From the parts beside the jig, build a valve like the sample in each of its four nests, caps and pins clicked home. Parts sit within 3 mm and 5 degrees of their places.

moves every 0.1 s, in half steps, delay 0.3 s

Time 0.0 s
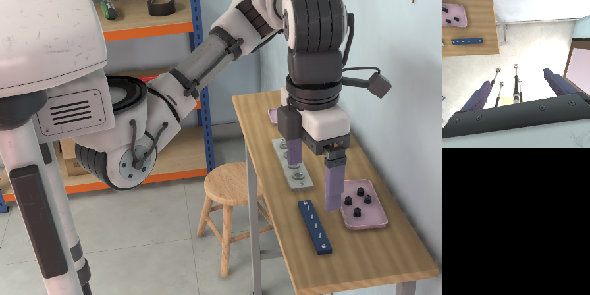C531 R519621417499600501530501405110e508585504

hold
B501502500
B503507500
B505515500
B507523500
B510529501
B512533501
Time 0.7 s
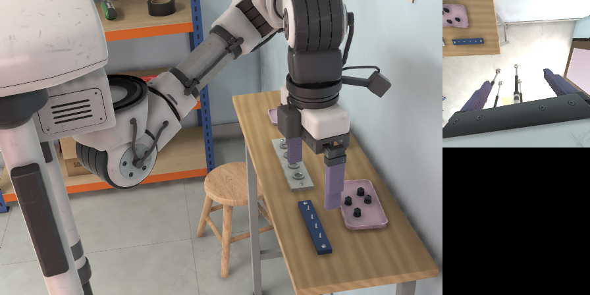C531 R519621419499600501530501405110e508585505

B513537500
B514539500
B514540501
B513538501
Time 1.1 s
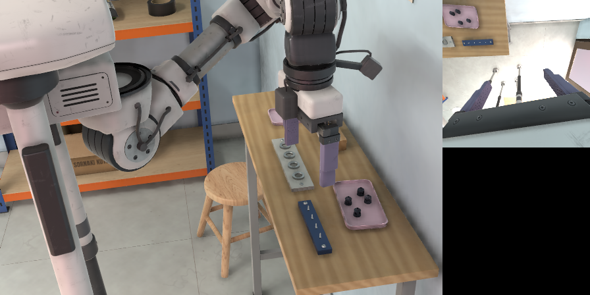C531 R519621435499600501530501405110e508585522

B512536500
B511532500
B510528500
B508521500
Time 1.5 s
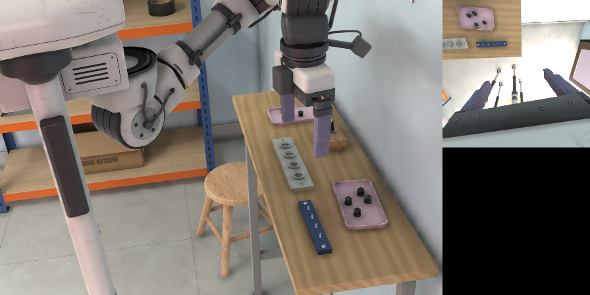C531 R520621451499600501531501405110e508585535

B505514500
B502507501
hold
hold
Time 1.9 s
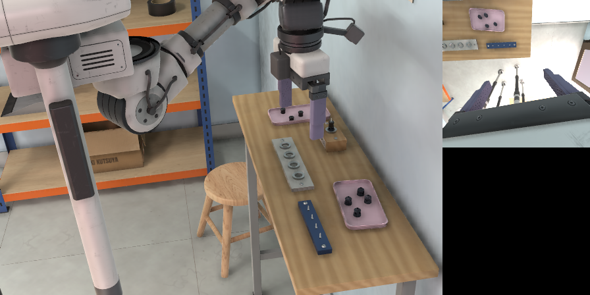C531 R520621463499600500531501405110e509585548

hold
hold
hold
R507514508500498500460
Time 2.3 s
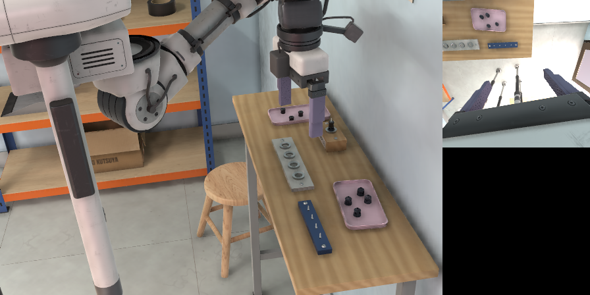C531 R520621464499600501531501405110e509585550

R517530518498494499460
R526550532498492499460
R533566542500490500500
R538576546500488500500
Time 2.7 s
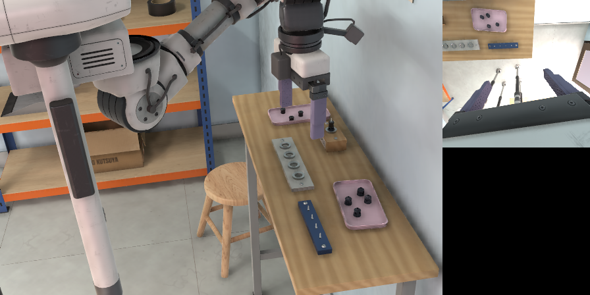C531 R521623465500600501532501405110e509585551

R540578547500486500460
R541578548500486500460
R541578548500488500460
R541578548501488498474
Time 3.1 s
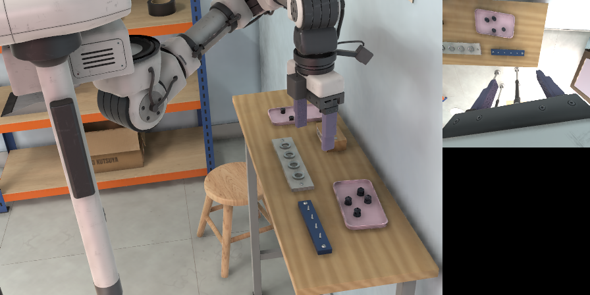C531 R528637474499600500539500408074e507594559

R541578548501486498500
R541580548500486500500
R541580548500486500500
R540578550501488498500
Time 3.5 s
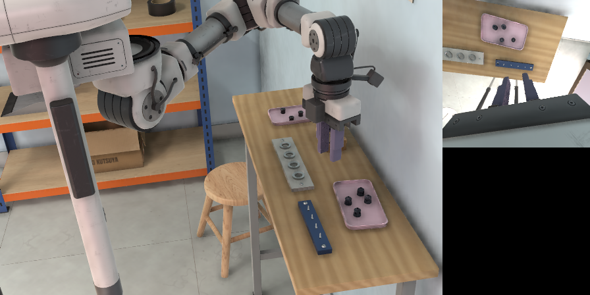C531 R537654484499600500548500412026e503604567

R540574547501488498500
R531568538500490500500
R522558527500492500500
R512544514
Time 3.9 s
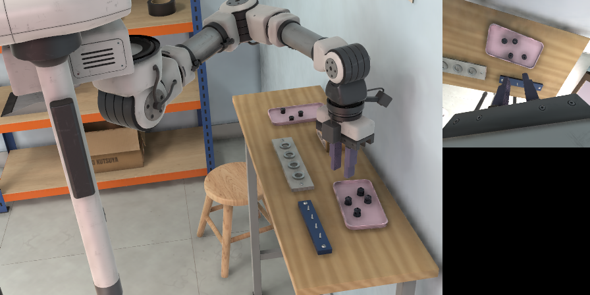C531 R545672495499600500556501417026e499613572

R505528506
R502514501
hold
hold
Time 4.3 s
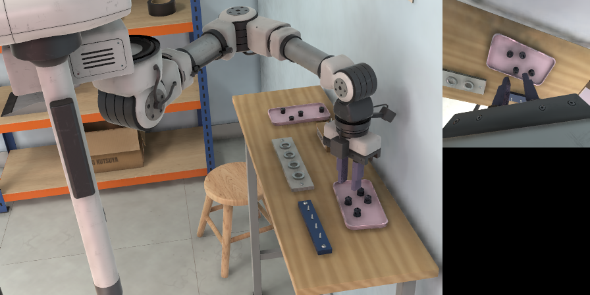C531 R549684500499600500560501420026e498620574

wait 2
R500510500
R499522502
R497532500
R498534499
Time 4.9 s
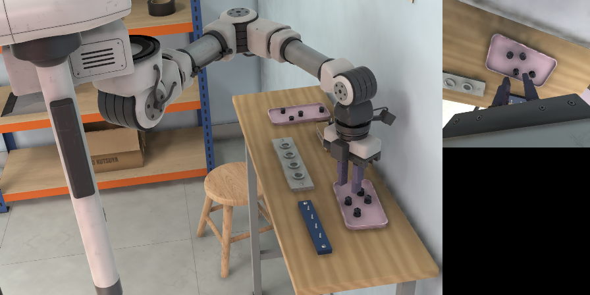C531 R549684500499600500560501420026e498621574

R500528500
R500518500
R500508500
hold
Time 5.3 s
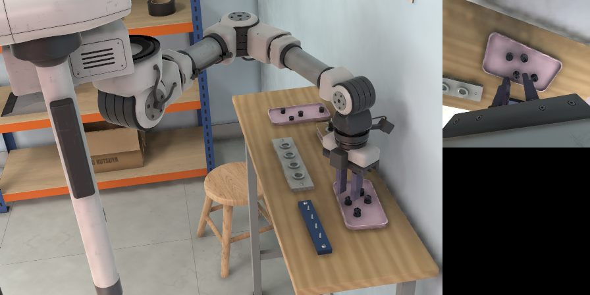C531 R549691500499600500560501420026e498624574

hold
R500500500500500500484
hold
hold
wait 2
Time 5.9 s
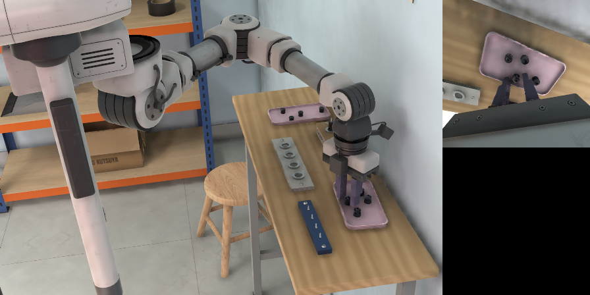C531 R549693500499600500560501420026e498625574

hold
R500500500500500500496
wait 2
R500480500
R499458502
R492436511
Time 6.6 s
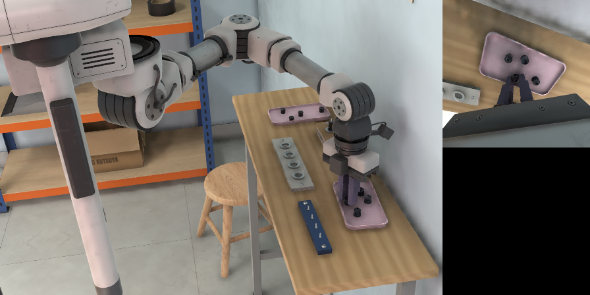C531 R549693500499600500560501420013e498625574

R478426523
R457446548
R438478569500500500500
R430496580
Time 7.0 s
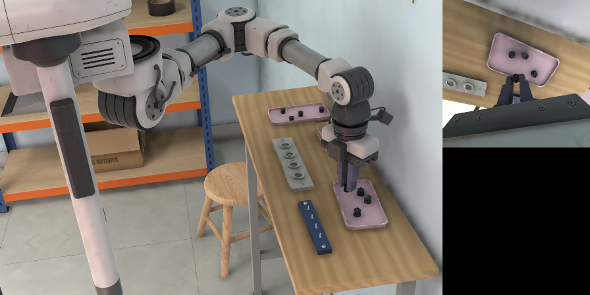C531 R548682502500600500560500420013e497620575

R429500577
R437506567
R452514554
R472522534
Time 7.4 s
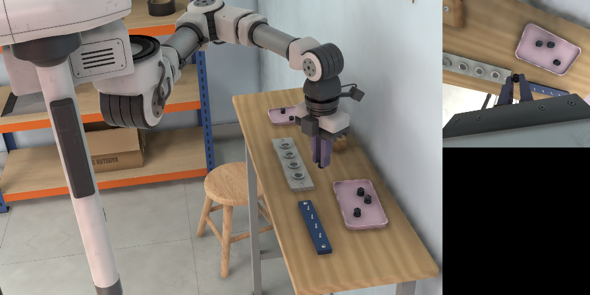C531 R535677516500600500560500420013e479616584

R488524513
R498516503
hold
hold
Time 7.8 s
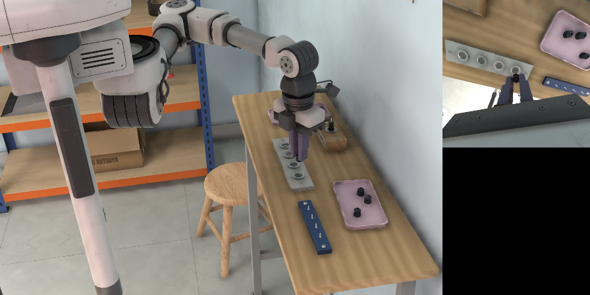C531 R526680526500600500560500420013e462618590

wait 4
R500516500
R498530499
R498536499
R498532499
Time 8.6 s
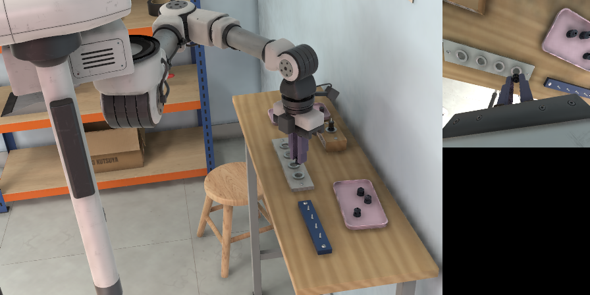C531 R526682526500600500560500420013e462619590

R500524500
R501518498
hold
hold
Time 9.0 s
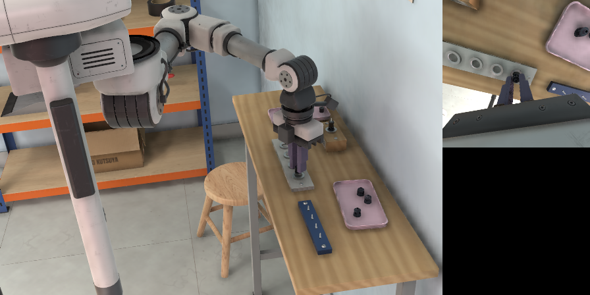C531 R526689526499600500560500420013e462622590

hold
R499500502500500500513
hold
R500500500
hold
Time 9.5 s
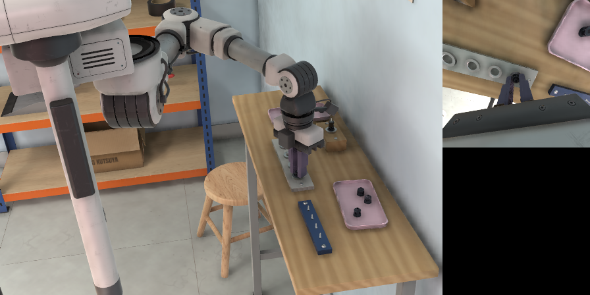C531 R526691525500600500560500420013e463623590

hold
hold
hold
hold
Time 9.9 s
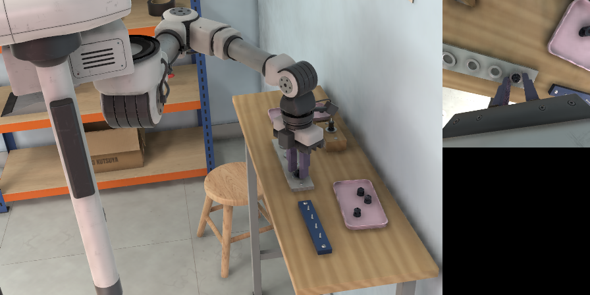C531 R526691525500600500560500420026e463623590

R500478500
R503458492e507484498
R522454467e544486488
R546464439
R560480420
R565492411
